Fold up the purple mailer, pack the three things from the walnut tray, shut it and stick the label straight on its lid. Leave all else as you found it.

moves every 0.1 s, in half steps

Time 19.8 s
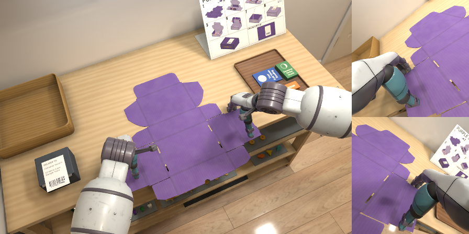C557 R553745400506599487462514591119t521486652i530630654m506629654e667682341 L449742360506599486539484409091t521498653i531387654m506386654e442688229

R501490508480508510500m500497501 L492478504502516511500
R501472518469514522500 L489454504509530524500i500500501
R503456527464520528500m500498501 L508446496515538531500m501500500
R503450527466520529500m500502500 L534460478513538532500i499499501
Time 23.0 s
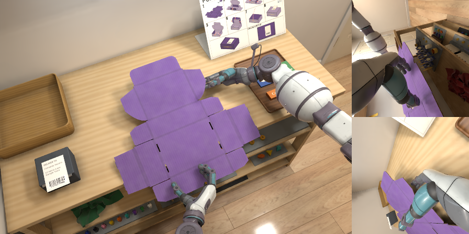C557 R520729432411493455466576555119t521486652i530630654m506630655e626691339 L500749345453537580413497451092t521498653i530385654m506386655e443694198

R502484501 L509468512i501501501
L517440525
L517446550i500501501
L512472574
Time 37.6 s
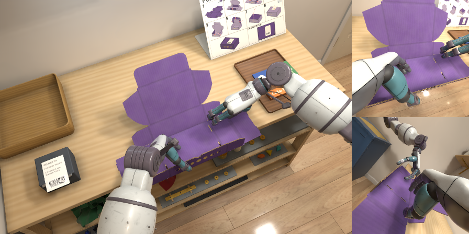C557 R535737398459591505418466455060t521519653i529599655m506598654e651701330 L493738362559581497538469413087t522496654i530390655m508388653e451700227

R518522576507484550500 Lt500495500i500503500m498504501
R501524566506486542500 Lt500497500i500501500m497503501
R491524556507488535500 Lm497503501
R472516531505496524500 Lt499500500
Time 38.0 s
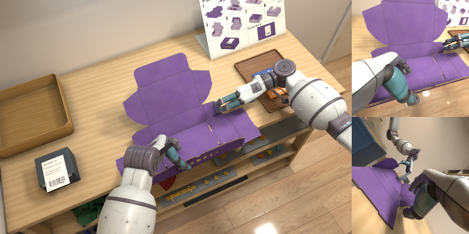C557 R538740413427568502443441443060t521518653i529599655m506598654e635698334 L493738362559581497538469413082t522494654i529392655m508389653e451700227

R446508495504504505500e474504495
R442504474504516488500e525536469 Lt499501500
R460496473508530476500e566548454 Li500499500
R479494475509540472500e585546453
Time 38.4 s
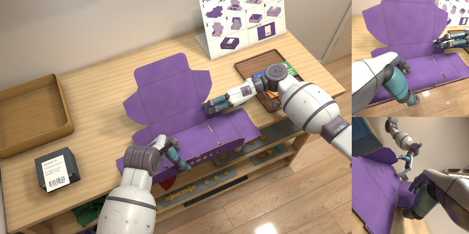C557 R528741412431572512435446447060t521518653i529599655m506598654e637702330 L493738362559580497538469413084t522495654i529392655m508390653e451701227

R489488474506544472500 Lt500501500
R490490470503548472500
R487486468503548472500
R479482462501544471500
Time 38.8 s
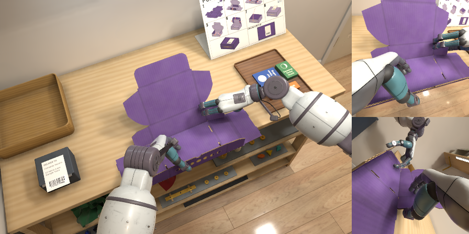C557 R527739407456583534411465471061t521517653i529599655m506598654e653705325 L493738362559580497538469413085t521496654i530391655m508391653e451701227

R474482458499538474500i501498500m500498500
R466480455498530483500t501505500i500497500m500499500
R461482456498520493500t501512499i500492499m500497499
R453488460497512500500t502522497i500487498m500494499
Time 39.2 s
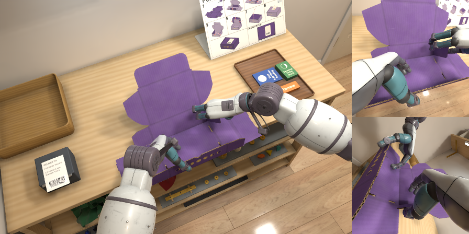C557 R522735399476588541403477491055t521520653i530595655m506597654e653706324 L493739362559580497538469413085t521497654i530391655m508391653e451700227

R449496467498504506500t501521497i500488498m500494499
R449502477499496514500t502521496i500489498m500494499
R454508488502488521500t501510497i500495499
R464516498503480530500t501509498i500492499m500491499e491514486
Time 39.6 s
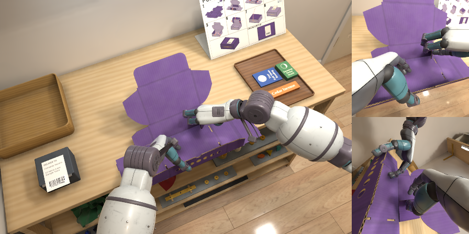C557 R511734394468586540405469490022t523543649i530581652m506590653e648709322 L493739362559580497538469413085t521497654i530391655m508391653e451701227

R476516505502478534500t498482504i500508502m500500502e487524473
R518498496492492524500t498475505i500511502m500503502e517524468
R561472478478512509500t498477505i500508502m500502502e557516467
R592458466471522499500t499483501i500504500m500502500
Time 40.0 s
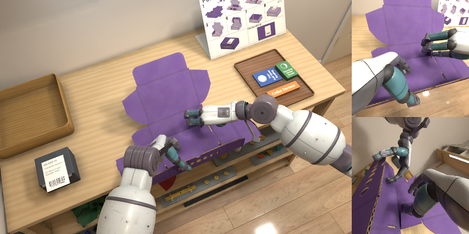C557 R511734393452580535412454484042t521526653i530588654m506589654e652713317 L493739362559580497538469413085t522497654i530391655m508392653e451700227

R598460458468526496500t500499500
R595466456466526495500i500504500m500504500 L505518494
R593472452466526495500t501506499i500502500m500502500
R589486444468526493500t500501499i500505500m500505500e566514444
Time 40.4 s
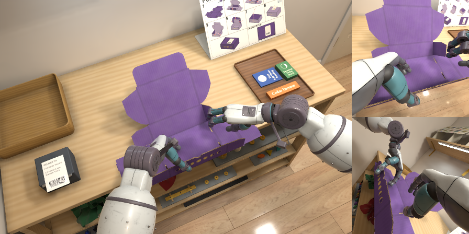C557 R533725382460589523411456515049t521522654i530592654m506592655e668714309 L493739362559580497538469413085t522497654i530391655m508391653e451700227

R585498436468526493500t500496500i500507501m500507500
R557504453476518495500t500495500m500506500
R524502481
Ri500501500
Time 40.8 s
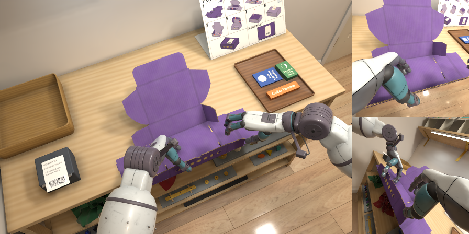C557 R546724372465593514413462532059t521518653i530598655m506598655e677716300 L493738361559580497538469413085t522497654i530391655m508391653e451701227

hold
R499504502
hold
R500502500
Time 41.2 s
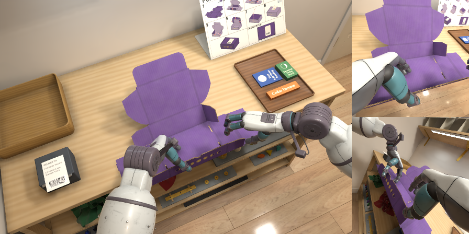C557 R545725372465593514413463532060t521518653i530598655m506598655e677716300 L493739362559580497538469413085t522497654i530391655m508392653e451701227

R500504500
hold
hold
hold
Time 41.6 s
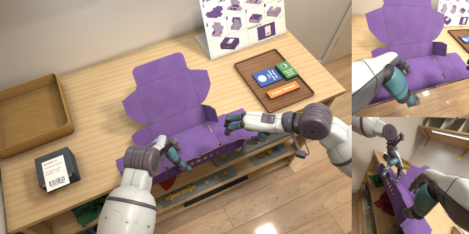C557 R546725372465593514413463532060t521518653i530598655m506598655e677716300 L493739362559580497538469413085t522497654i530391655m508392653e451701227

R498530503
R496558505498498499500
R495574504497496498500
R494566505498492499500
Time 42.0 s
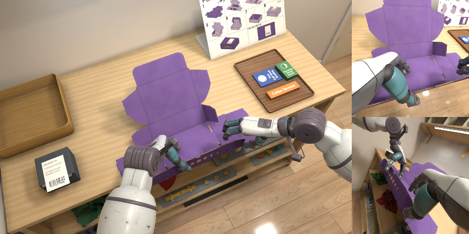C557 R545736373466593512412464531060t521518653i530598655m506598655e677717298 L493739362559580497538469413085t522497654i530391655m508392653e451701227

R491546506500474497500
R490518507501456498500e496464559
R490500510500448500500
R488500506498444499500
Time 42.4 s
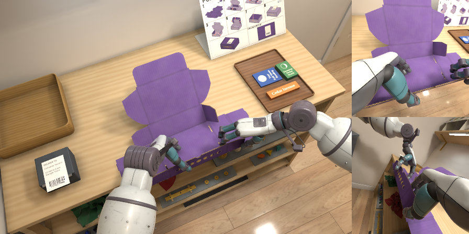C557 R543740373465593502407465503060t521518653i530598655m506598655e676712307 L493739362559580497538468413085t522497654i530391655m508392653e451700227

R483500512500436497500
R477498521500430500500t500502500i500498500m500498500
R468498526499428502500t500505500i500496500
R460498527498432503500t500515498i500491498m500496499
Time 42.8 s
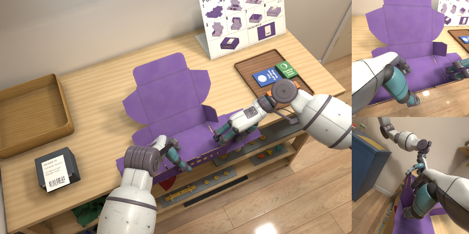C557 R540740376466593487414464465058t522518653i529597655m506597655e660705323 L493739362559581497538469413085t521497654i530391655m508392653e451700227

R451496523498448503500t501526495i500484497m500492498
R442496517495466504500t502531493i500481496m500490498
R439498502495484504500t501523494
R438498489495500504500t500514497i500490498m500491499
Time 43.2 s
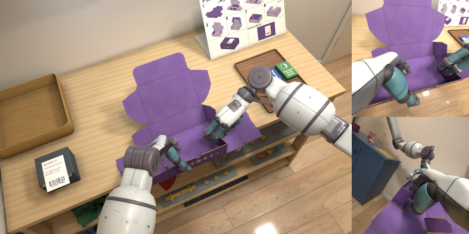C557 R528739378467591475428459445012t524549647i529576651m506587652e639699332 L493739362559580497538468413085t521497654i530391655m508393653e451700227

R447500478495516506500t497479506i500511504m500501502
R456502472494532508500t497472507
R468504466495550506500t498470506
R476502462499562504500t499481501
